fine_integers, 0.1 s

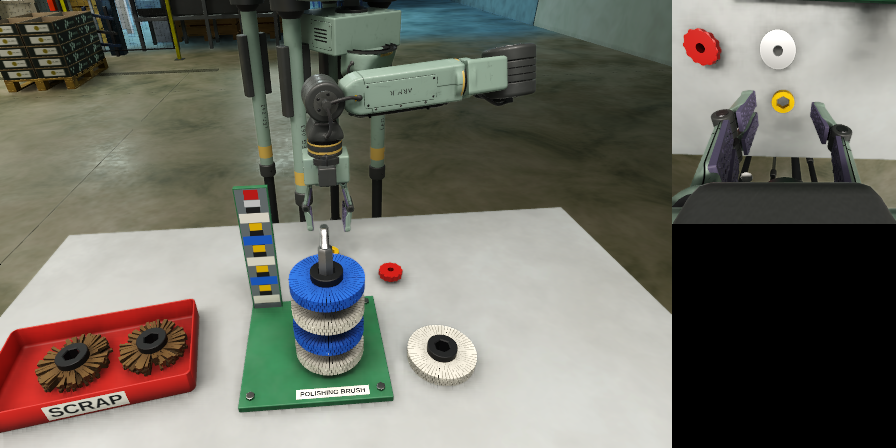R 452 -286 114, 1 0 -100, -50 -87 0, 60. Base. Camera 1049 -675 563, -69 47 -54, 58 82 -3
45236,-28552,11401,-30344,8108,-119,6004,0,0,0

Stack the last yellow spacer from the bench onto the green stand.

43241,-27201,7751,-30331,8120,-34,6007,-10,8,-1
